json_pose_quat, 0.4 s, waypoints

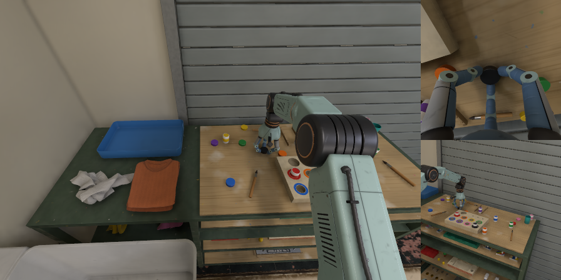R 615 -74 29, 0 0 -100, 73 68 0, 32, tips 0 -25 146, 20 11 146, -21 12 146. Base. Camera 63 206 621, 73 -3 -69, -5 -100 0
{"arm": {"position": [0.615, -0.074, 0.029], "rotation": [0.001, -0.397, -0.918, 0.001], "gripper": 0.032, "thumb": [0.000, -0.025, 0.146], "index": [0.020, 0.011, 0.146], "middle": [-0.021, 0.012, 0.146]}, "base": [0.000, 0.000, 0.000]}

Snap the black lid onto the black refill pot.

{"arm": {"position": [0.589, -0.105, 0.072], "rotation": [0.002, -0.406, -0.914, -0.002], "gripper": 0.017, "thumb": [0.000, -0.016, 0.142], "index": [0.007, 0.004, 0.140], "middle": [-0.008, 0.004, 0.140]}}
